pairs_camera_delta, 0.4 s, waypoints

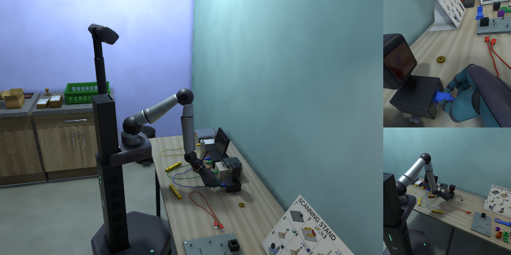R 169 329 1781, 69 58 44, 19 44 -88, 0, tips 12 39 122, 15 63 125, 7 45 63, -10 43 56, -22 42 51. Base. Camera 1096, 2 -90 -43

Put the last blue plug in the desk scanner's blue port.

position x=+2 y=+0 z=-1 rotation rx=+0.1 ry=-0.5 rz=-0.7 grip=-1 thumb thumb_x=+4 thumb_y=+20 thumb_z=-8 index index_x=+4 index_y=-25 index_z=-10 middle middle_x=+0 middle_y=+0 middle_z=+0 ring ring_x=+0 ring_y=+0 ring_z=-1 little little_x=+0 little_y=+0 little_z=+0 | base forward=+0 left=+0 turn_left=+0.0
